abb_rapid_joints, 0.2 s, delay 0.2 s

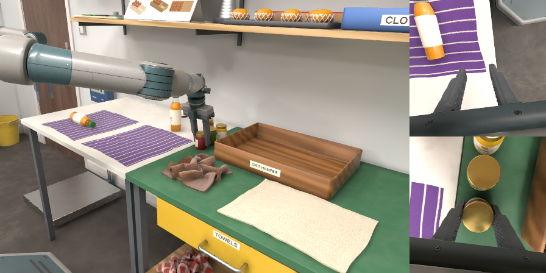R joints 78 44 -90 71 79 -68 -151, 760 -390 33, 21 0 -98, 0 -100 0, 51. L joints 98 67 -102 130 -91 84 -28, 455 335 148, 0 -1 -100, -100 2 0, 45. Torso joints 688. Base. Camera -195 -1180 529, 72 59 -36, 64 -77 3
T_ROB_R: MoveAbsJ [78.2,44.1,-90.4,71.0,78.6,-68.1,-151.1], vmax, fine, tool0;
T_ROB_R: g_MoveTo 51.0;
T_ROB_L: MoveAbsJ [97.7,66.6,-102.2,129.8,-91.1,83.6,-28.1], vmax, fine, tool0;
T_ROB_L: g_MoveTo 44.7;
Set_torso [687.9];
Set_base [0.0,0.0,0.0];

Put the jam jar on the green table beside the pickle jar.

T_ROB_R: MoveAbsJ [78.1,44.0,-90.5,70.9,78.5,-68.0,-151.1], vmax, fine, tool0;
T_ROB_R: g_MoveTo 66.0;
T_ROB_L: MoveAbsJ [97.7,66.5,-102.1,129.8,-91.0,83.6,-28.2], vmax, fine, tool0;
